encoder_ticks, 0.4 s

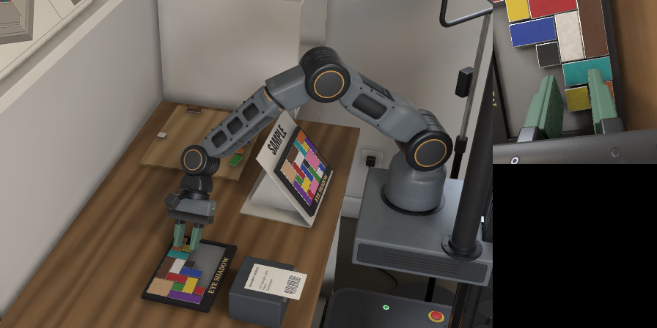R joints -23 46 86 51 43 78, 545 314 37, 2 58 -81, 100 -3 0, 27. Torso joints 415. Base. Camera 110 1479 1111, 20 -80 -57, -97 -25 1
1787,2571,3031,2624,2538,2934,27,415,0,0,2048

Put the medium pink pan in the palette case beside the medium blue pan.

1813,2516,3035,2570,2610,2942,52,415,0,0,2048
